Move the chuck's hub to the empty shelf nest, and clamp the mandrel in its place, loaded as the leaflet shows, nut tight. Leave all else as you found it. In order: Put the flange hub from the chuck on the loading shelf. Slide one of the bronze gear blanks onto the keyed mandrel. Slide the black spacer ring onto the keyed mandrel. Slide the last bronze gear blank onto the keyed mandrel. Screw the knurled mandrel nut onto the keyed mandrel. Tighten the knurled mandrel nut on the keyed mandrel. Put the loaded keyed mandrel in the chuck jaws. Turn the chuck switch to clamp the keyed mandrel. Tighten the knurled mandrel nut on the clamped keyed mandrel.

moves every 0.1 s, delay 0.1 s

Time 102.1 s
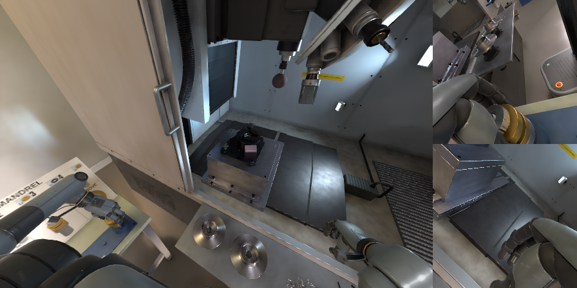C540 R597639287500600500536500593030t517523624i526570625m506570624r485571621e607590174 L383672322501600500400501507045t516485624i526424625m506424625r487458560e384583254 E520540

L500486500i499512498m500514496
L500480500t502475495i499513497m500515495
L500475500t503474494i499514497
L500467500
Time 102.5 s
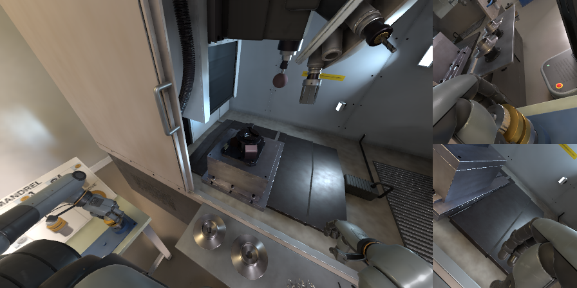C540 R598639286500600500536500593030t517523624i526570625m506570624r485571621e607590174 L383669321501600500400501507045t516485624i526423625m506424625r487458558e384581252 E520540

L500466501t503472494i499515497m500516495r500500499
L500469501t503471493m500517494
L502472501
L504474501t503470492i499516496m500517494
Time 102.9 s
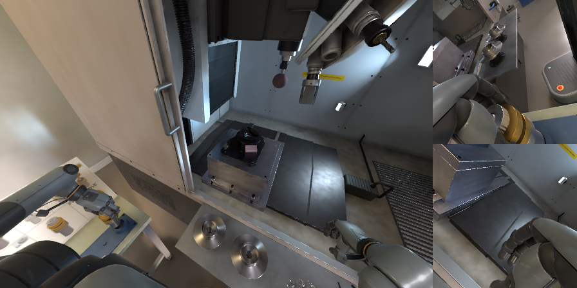C540 R598639287500600500536500593030t517523624i526570625m506570624r485571621e607590174 L383658322500600500400500507044t517485624i526424625m506424625r487458558e382576250 E520540

L508477501
L515481501500496500500e498493492
L521484502500491500500e498493490
L527487503500488500500e499494488
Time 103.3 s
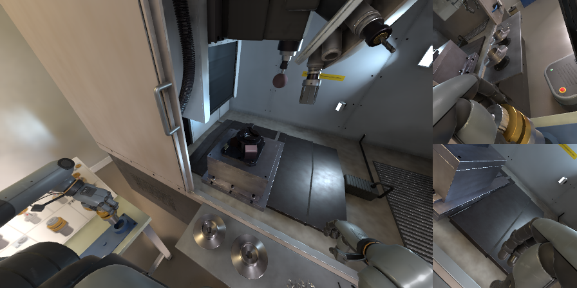C540 R598639286500600500536500593030t517523624i526570625m506570624r485571621e607590174 L386651322500600500400500505044t517484623i526424625m506425625r487458557e381572246 E520540

L533490504500486500500e500496487
L539491505500484500500e500495487
L543490506501483500500e500495488
L546489507501483500500e500494490
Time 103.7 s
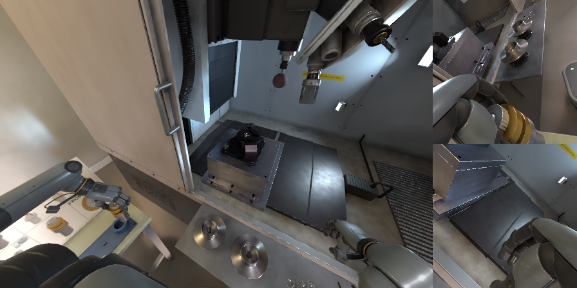C540 R598639286500600500536500593030t517523624i526570625m506570624r485571621e607590174 L402648325500600499402500480044t517484623i526424625m506425625r487458557e381570240 E520540

L548490506500482500500e502502490
L548490506500481500500e504509491
L547490507501481500500e502504496
L548489508502481500500
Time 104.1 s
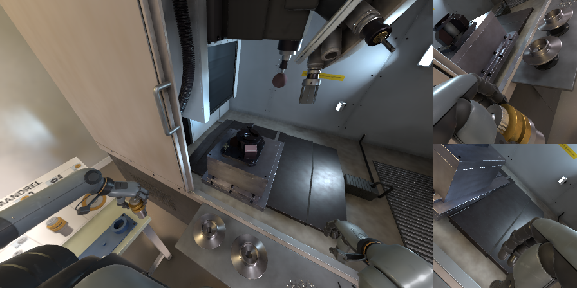C540 R598639286500600500536500593030t517523624i526570625m506570624r485571621e607590174 L423646328499600499411499454044t517484623i526424625m506425625r487458557e381571237 E520540

L548490507501481500500
L549489507501481499500e504517505
L549489507501482499500e510534505
L549489507502482499500
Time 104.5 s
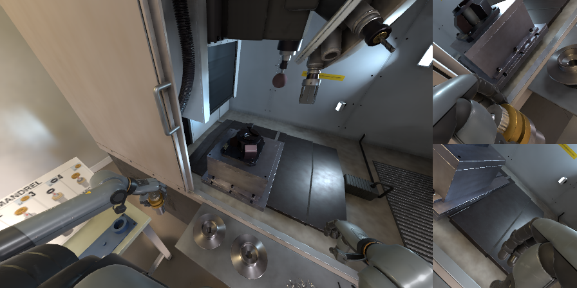C540 R598639286500600500536500593030t517523624i526570625m506570624r485571621e607590174 L441645330499600498426498433044t517484623i526424625m506425625r487458557e381574239 E520540

L549489508502481500500
L549488508501481500500
L548486509501481499500
L545484509501482499500e534543526
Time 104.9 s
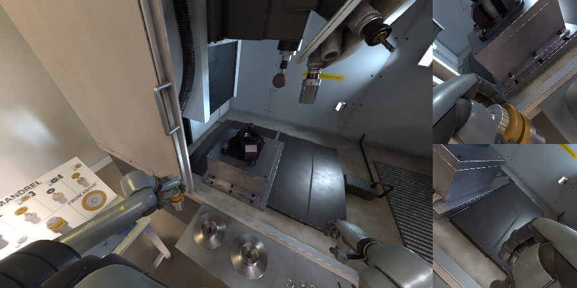C540 R598638286500600500536500593030t517523624i526570625m506570624r485571621e607590174 L462643333499600499448499415044t517484623i526424625m506425625r487458557e390594245 E520540

R502500497501501500500 L543482509501482500500e538539530
R508501486506504500500 L541479510500481500500e539533537
R515501474512507500500 L540477511500483499500
R518501467515509500500 L537474511
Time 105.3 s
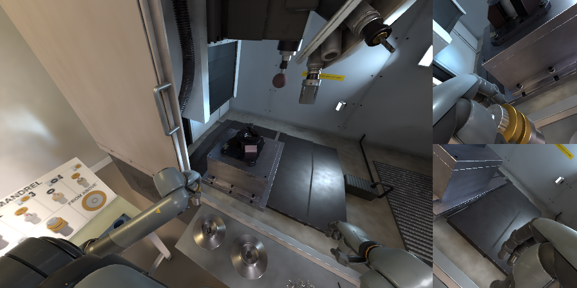C540 R599639284500600504538497592030t517523624i526570625m506570624r485571621e604590170 L480638338499600499475499403044t517484623i526424625m506425625r487458557e406611258 E520540

R520501464515510499500 L535472511501500500500
R520502464515511499500 L531471512501503500500
R520503466515511499500 L527472513500504499500
R521503466515510499500 L524472513500504499500e519496533
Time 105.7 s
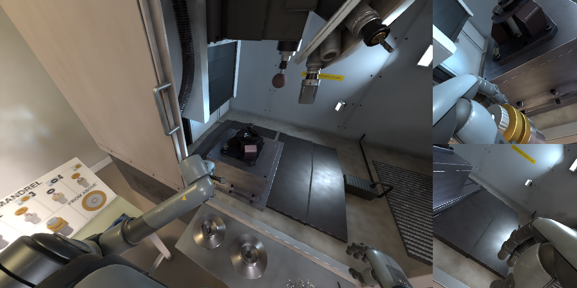C540 R607640271503597526552477582030t517523624i526570625m506570624r485571621e580587150 L496629344500600500481500402044t517484623i526424624m506425625r487458557e421616275 E520540

R521502465516510499500 L522472512501503500500e515492532
R521501465516511500500 L519472511501503500500e516491529
R520500466515511500500 L518472511500503500500
R521499468515511499500 L517472511500502500500
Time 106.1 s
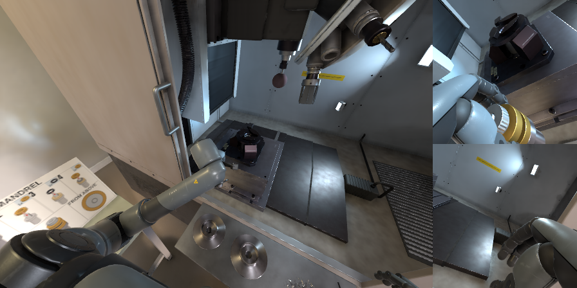C540 R618640255511587548564457563030t517523624i526570625m506570624r485571621e548588145 L507618350500600500475500403044t517484623i526424624m506425625r487458557e432613291 E520540

R521498469516511499500 L516472511501502499500
R521496470516511500500 L516472511501503499500
R522495469515510500500 L516472511
R525492467514509499500 L516472511501502500500
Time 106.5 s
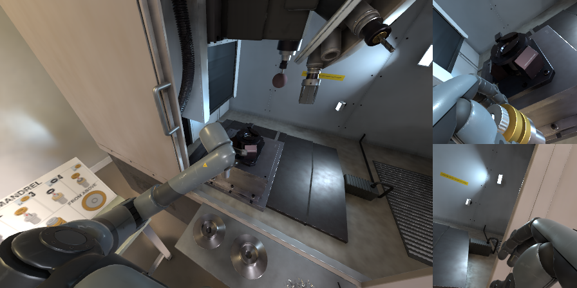C540 R627638243521573565572444540030t517523624i526570625m506570624r485571621e535591149 L514608356500600500472500404044t517484623i526424625m506425625r487458557e440609300 E520540

R529488465513509499500 L517472511501503500500
R532484463512509500500 L518471513500503500500
R534481463511508500500 L518472516500503499500
R534478465510507499500 L519472520501503499500
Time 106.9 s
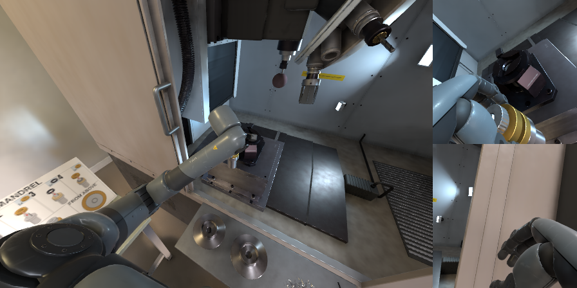C540 R641631227531560574576438519030t517523624i526570625m506570624r485571621e535592150 L522598362500600499468499405044t517484623i526424624m506425625r487458557e449602308 E520540

R533476467510508499500 L521472523501504500500
R533474468511508500500 L523473528501506500500
R534473469511507500500 L524474534501508499500
R534474469511508499500 L523477538501509499500
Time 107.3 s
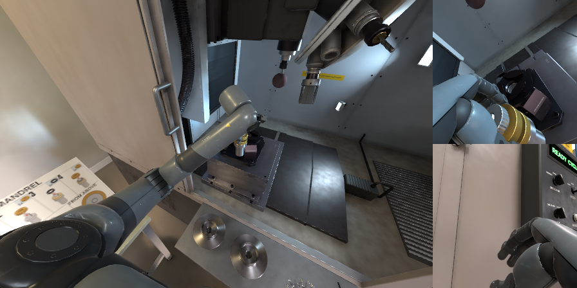C540 R654622215538549578576435503030t517523624i526570625m506570624r485571621e538592149 L530590372499600499462499407044t517484623i526424624m506425625r487458557e456594314 E520540

R533474469511508499500 L522481539501510499500
R533473469510508500500 L519486538501509499500
R533473469510508500500 L515489535502508499500
R533473469511508499500 L512491529502507499500
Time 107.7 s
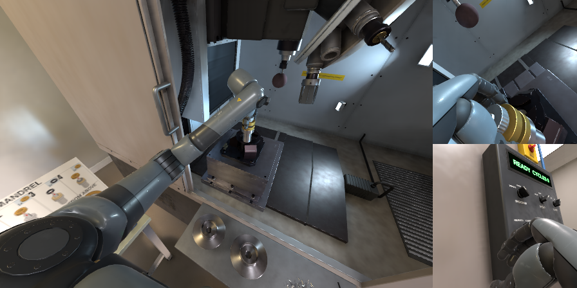C540 R669609201548536580575436484030t517523624i526570625m506570624r485571621e545594149 L540585390499600499450499414044t517484623i526424624m506425625r487458557e466581320 E520540

R533473468511508499500 L511492525502506499500
R533473468510508500500 L509492521502505499500
R532475469510508500500 L507491516501504499500
R527479474509507499500 L504491511
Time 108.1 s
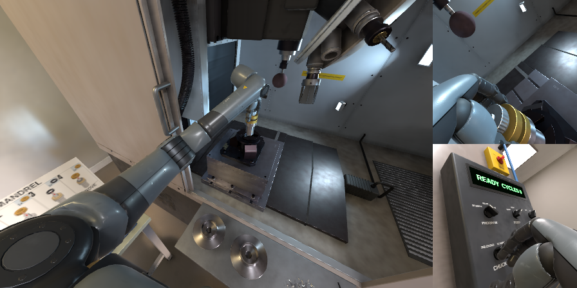C540 R686595186558521579571440464030t517523624i526570625m506570624r485571621e556597150 L546585403500600499441499419044t517484623i526424624m506424625r487458557e475568322 E520540

R520483479507505499500 L502491507502501500500
R511490487504503500500 L501492502
L499492498501501499500
hold
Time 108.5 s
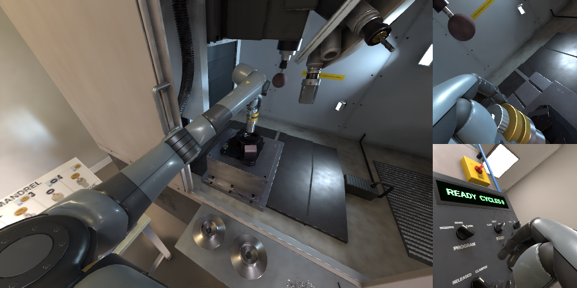C540 R694589180562514577569443455030t517523624i526570625m506570624r485571621e560597151 L547584407500600500440500420044t517484623i526424624m506425625r487458557e477565322 E520540

hold
hold
hold
L500491497
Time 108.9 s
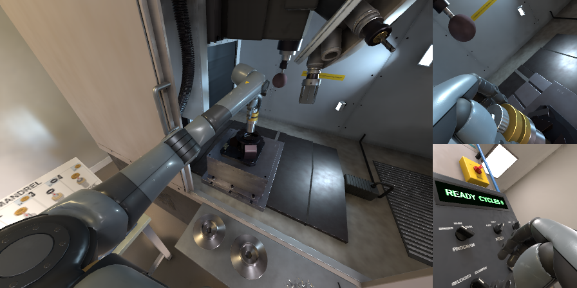C540 R694589180563514577569443454030t517523624i526570625m506570624r485571621e560598151 L547584407500600500439500421044t517484623i526424624m506425625r487458557e477565322 E520540

R499500495 L500490495
L499490495500500500500
hold
hold
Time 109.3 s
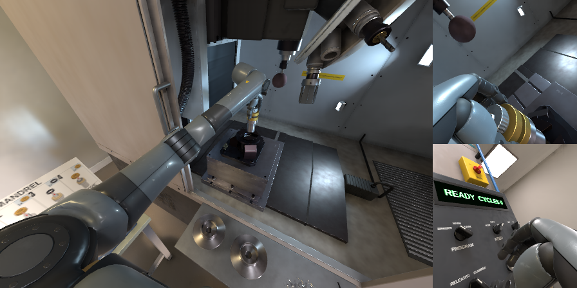C540 R694589179563514577569443454030t517523624i526570625m506570624r485571621e560598151 L547584407500600500439500421044t517484623i526424624m506425625r487458557e477565323 E520540

hold
R505502505 L498499494503500501500
R511503512 L496504491506500502500
R514504515 L496508492505500502500
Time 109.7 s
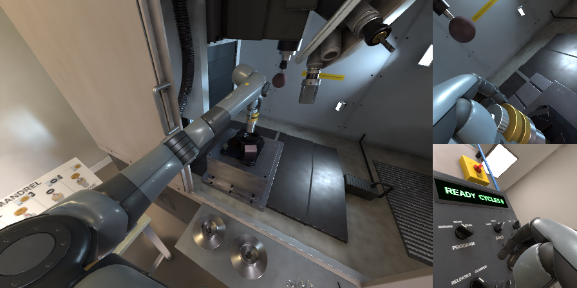C540 R697590183563514577569443454030t517523624i526570625m506570624r485571621e563599153 L546586405498600504439502421044t517484623i526424624m506425625r487458557e475570322 E520540

R514504514 L497507495
R513503514 L498508496501500500500
R512503513 L499507497
R510503511 L499508497
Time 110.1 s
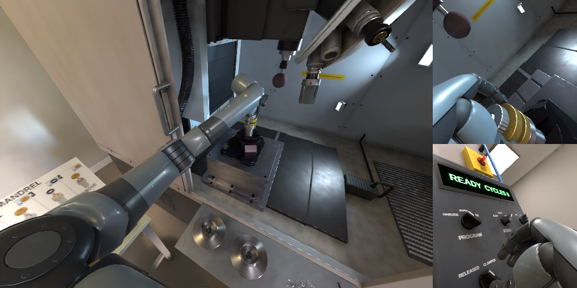C540 R703592190562514577569443455030t517523624i526570625m506570624r485571621e569603158 L546593405498600506439504421044t517484623i526424624m506425625r487458557e472575321 E520540

R509501510 L500507497
R508501509 L499508496
R507501508 L498508496
R503500504 L499506496
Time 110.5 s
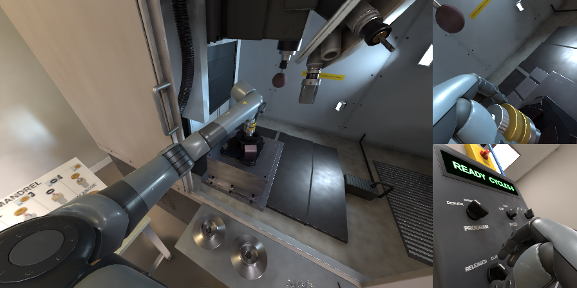C540 R707593195562514577569443455030t517523624i526570625m506570624r485571621e572605161 L546598405498600507439504421044t517484623i526423624m506424625r487458557e472577320 E520540

L499505495
L499500495
R499499496
hold
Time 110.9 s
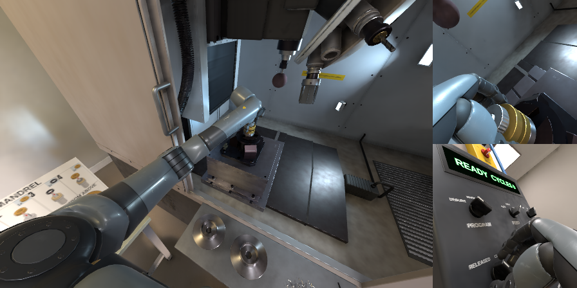C540 R708593196563514577569443455030t517523624i526570625m506570624r485571621e574606162 L546602405498600507439504421044t517484623i526423624m506424625r487458557e471579320 E520540

L499493495
hold
hold
R498499496
R498498495
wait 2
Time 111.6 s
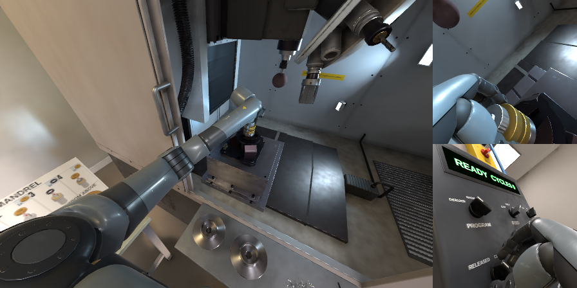C540 R707593195563514577569443455030t517523624i526570625m506570624r485571621e573606162 L546602405498600507439505421044t517484623i526423624m506424625r487458557e471579320 E520540

hold
Rt500505500i500496500m500495500r500494500 L498498496t501485498i499508499m500509498
Lt500501500i500501500m500501500
Rt500505500i500495500m500495500r501494500 Li500499500m500499500
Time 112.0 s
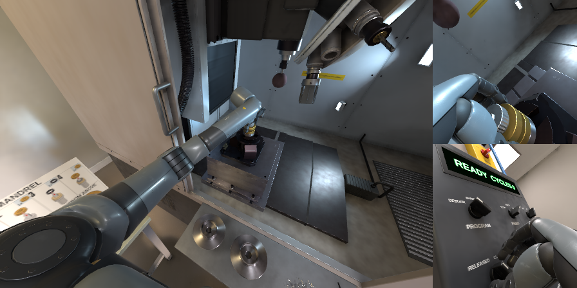C540 R707593195563514577569443454024t517527624i525568625m506567625r486567621e573606162 L546602405498600507439505421045t517485623i526422625m506424625r487458557e471579320 E520540

Rt500504500i500495500m500495500r501494500 Lt500502500i500499500m500498500
Rt500504500i500495500m500495500r501494500 L499498497t500501500i500499500m500498500
Rt500504500i500495500m500495500r501494500 Lt500502500i500499500m500498500
Rt500504500i500495500m500495500r501494500 Lt500507500i501493500m500493499r500501503
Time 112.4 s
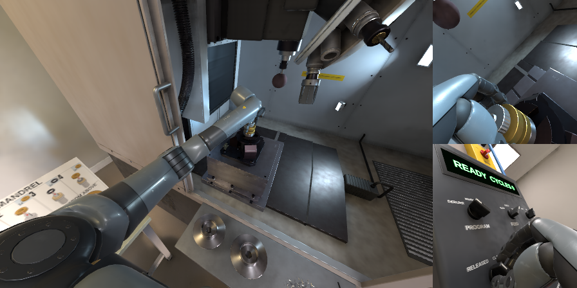C540 R707593196563514577569443454015t517531624i525563625m506562625r486560621e574606162 L546601405498600507439504421051t517487623i527419625m506420626r487458557e472579320 E520540

Rt500504500i500495500m500495500r501494500 Lt500509500i501489500m500489498r500501505
Rt500504500i500495500m500495500r501494500 Lt500507500i501490499m500490498r500501505
Ri500495500m500497500 Lt500503500i500496500m500495499r500501505
Rt500501500i500498500m500499500r500497499 Li500502500m500501500r500501505
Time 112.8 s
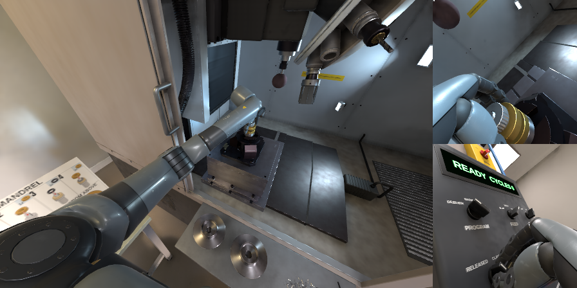C540 R708593196563514577569443454007t517534624i524558625m506557625r487553622e574606163 L546601405498600507439504421070t517495623i528408624m506409624r487459562e472579321 E520540

Rt500507498i500497499m500497499 Li500504500
Rt501513496i500494497m500496498 Lm500503500
Rt502517494i499492496m500494497
R500500500502500503500 L500495500m500501500
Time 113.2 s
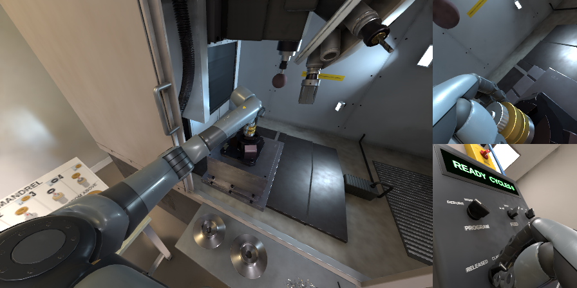C540 R707593196562514577569443454005t517535624i524557625m506557625r487551621e574606163 L546602405498600507439504421067t517495623i527412624m506412624r487460567e472579321 E520540

R500499500505500509500i499490497m500493497r500499500 L500488501
R500499500508500514500 L500482501e499490504
R500499500508501515500t503516495 L500481501
R500500500508501515500 L500484501500497500500
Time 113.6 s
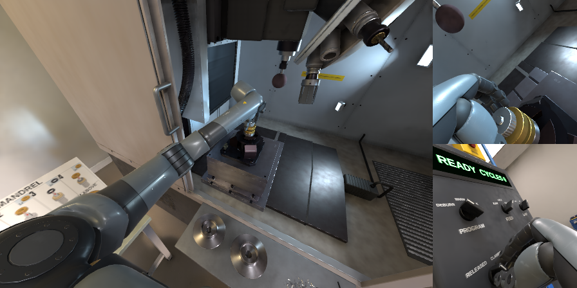C540 R707592196560516578576458450004t516536623i524556625m506558626r487551621e573605161 L546596405498600507439504421067t517495623i527412624m506412624r487460567e472577322 E520540

R500500500508500516500 L500491501499492499500
R500500500508500516500 L500496501498488499500
R500500500508500515500t503515495m500491496 L500498500498485499500
R500500500508500515500 L500499500498484499500
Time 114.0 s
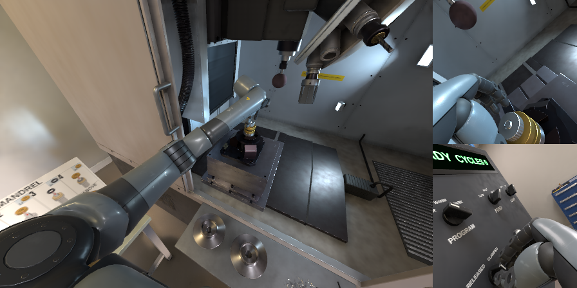C540 R708592196556520581583487446004t516537623i524556625m506558626r487550621e573602159 L546592405499600504454503411067t517495623i527412624m506412624r487460567e474574322 E520540

R500500500508500516500e504485488 L500500500498483499500
R500500500509500516500 L500500501498483499500
R500500500508500515500 L499500501498483499500
R500500501508500515500 L499500500499487500500
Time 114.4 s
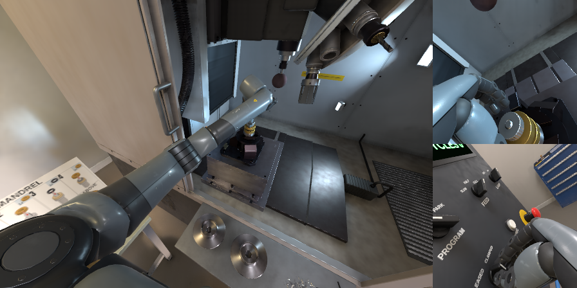C540 R708592196551521583583511446004t516537623i524556625m506558626r487550621e574597155 L546592405500600501475501403067t517495623i527412624m506412624r487460567e478573321 E520540

R499500501508500516500 L500501500500494500500
R499500501508500516500 L500500500
R499500501508500515500e508481492 L499500501
R499500501508499515500
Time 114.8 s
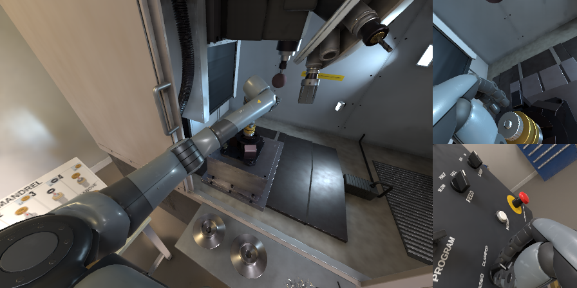C540 R708592196547521586578536449004t517537623i524556625m506558626r487550621e577591152 L546592405500600501484501401067t517495623i527412624m506412624r487460567e480572321 E520540

R499500501508499516500
R499500501508500516500e510492500
R499500501508500515500e511500505
R498500501508500515500e512502507
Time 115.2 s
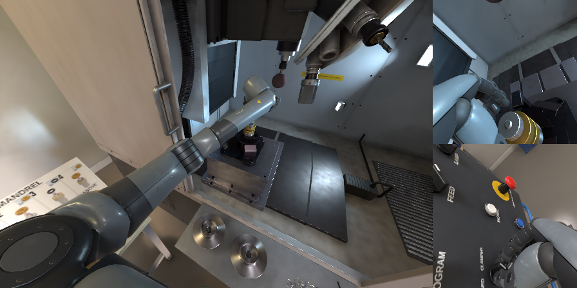C540 R708593195541520589565562456004t517537623i524557625m506558626r487550621e583585151 L546592405500600501484501401067t517495623i527412624m506412624r487460567e480572321 E520540

R498500501508499516500
R498500502506499512500
Rt504514495m500489495
R497499502500500502500
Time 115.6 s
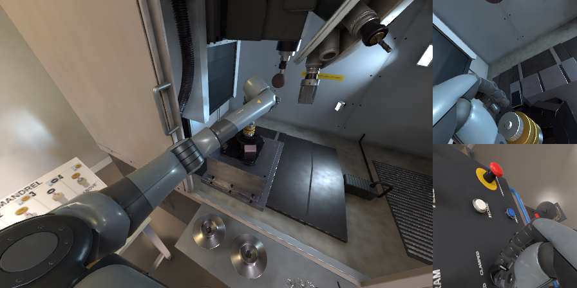C540 R708593195538518591554575462004t516536624i524555625m506559626r487550621e586583152 L546592405500600501484501401067t517495623i527412624m506412624r487460567e479572321 E520540

hold
hold
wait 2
L497501502
L497503503499500500500
